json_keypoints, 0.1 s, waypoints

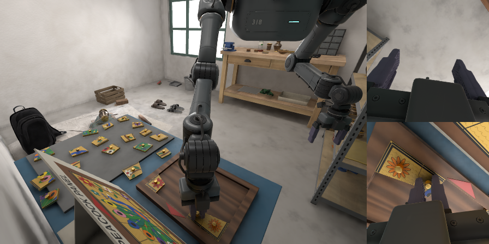R 601 -249 34, -1 0 -100, 30 -95 0, 16. L 200 276 52, 0 0 -100, 0 -100 0, 94. Base. Camera 901 -246 496, -86 -12 -49, -14 99 0
{"right": {"points": [601.9, -249.3, 154.4, 595.4, -232.4, 34.5, 606.0, -266.4, 34.4]}, "left": {"points": [199.7, 275.7, 172.5, 199.7, 218.7, 52.5, 199.7, 332.7, 52.5]}, "base": [0.0, 0.0, 0.000]}

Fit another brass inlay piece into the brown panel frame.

{"right": {"points": [600.8, -249.7, 154.5, 593.7, -226.0, 34.6, 607.7, -272.7, 34.5]}, "left": {"points": [200.1, 275.5, 172.7, 200.1, 218.5, 52.7, 200.1, 332.5, 52.7]}, "base": [0.1, 0.8, -0.001]}
